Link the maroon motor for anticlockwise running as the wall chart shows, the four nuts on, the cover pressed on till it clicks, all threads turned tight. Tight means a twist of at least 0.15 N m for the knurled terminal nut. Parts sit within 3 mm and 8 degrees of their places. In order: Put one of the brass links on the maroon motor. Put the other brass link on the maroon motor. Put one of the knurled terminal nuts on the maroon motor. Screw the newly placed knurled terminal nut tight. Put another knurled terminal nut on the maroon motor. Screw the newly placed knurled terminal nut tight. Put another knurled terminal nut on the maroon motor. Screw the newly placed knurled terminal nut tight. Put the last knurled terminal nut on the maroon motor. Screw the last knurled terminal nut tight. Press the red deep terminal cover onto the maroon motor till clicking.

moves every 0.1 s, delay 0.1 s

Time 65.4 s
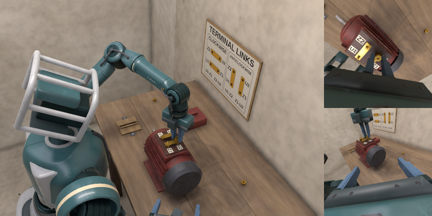C540 R511713384521534592598493481110e448739304 L512719458499600500583501444018e457656508

hold
hold
L500500500500523500500
L500500500500546500500
L500500501500557500500e505512507
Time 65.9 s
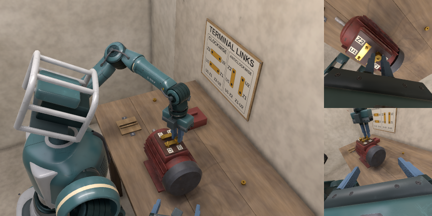C540 R511713384521534592598492481110e448739304 L512719458499600500561501421018e458658510

L500500501501557500500
L500500501501557500500
L500501500500557500500
L500501500500557500500
L500501500501557500500
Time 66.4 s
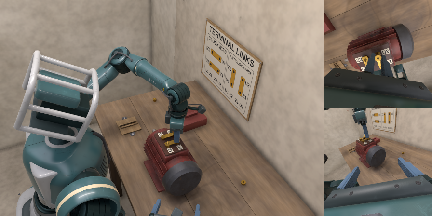C540 R511713384521534592598492481110e448739304 L512719458499600500463500407018e461665513

L500501500501557500500
L500501500500558500500e503510503
L499501500500558500500
L499501500500557500500
L499501500500557500500
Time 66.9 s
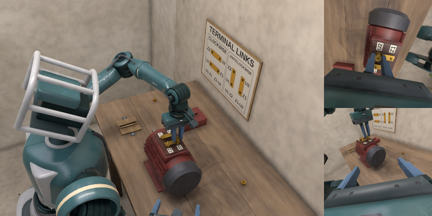C540 R511713384521534592598493481110e448739304 L512719458499600500401499484018e463671514

L499501500500557500500
L499501500500557500500
L499501500500558500500
L499501500500558500500e503508501
L499501500500557500500
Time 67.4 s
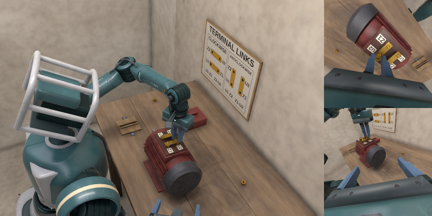C540 R511713384521534592598492481110e448739304 L512719458499600500436499577018e465677515

L499501500500557500500
L499501500500558500500
L499502500501559500500
L500500500500486500500
hold
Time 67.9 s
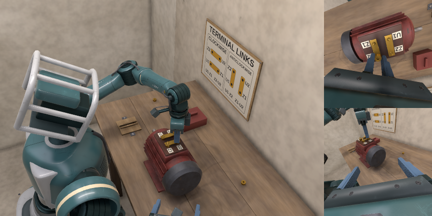C540 R511713384521534592598492481110e448739304 L512719458499600500504500600019e466680515

hold
hold
hold
L500500500500500500511
hold
